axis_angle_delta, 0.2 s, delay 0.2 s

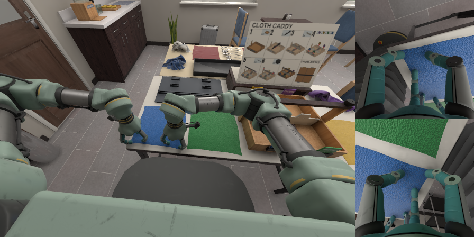R 359 40 16, 0 0 -100, -96 27 0, 50, tips 0 -33 146, 29 17 147, -28 16 146. L 363 228 16, 0 0 -100, 97 25 0, 50, tips 0 33 146, 29 -16 147, -29 -16 146. Base. Head 5 52. Camera 100 8 529, 61 5 -79, 9 -100 0

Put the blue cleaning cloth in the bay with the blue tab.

right position: 0.2 0.2 -0.2; rotation: -0.99 0.07 -0.14 0.1; gripper: 4.0; thumb: 0.0 0.6 -0.2; index: -0.7 -0.4 -0.2; middle: 0.7 -0.4 -0.2
left position: 0.2 -0.3 -0.1; gripper: 0.0; thumb: 0.0 -2.1 -0.8; index: -2.7 1.6 -1.3; middle: 2.6 1.5 -1.2
base: 0.0 0.0 0.0
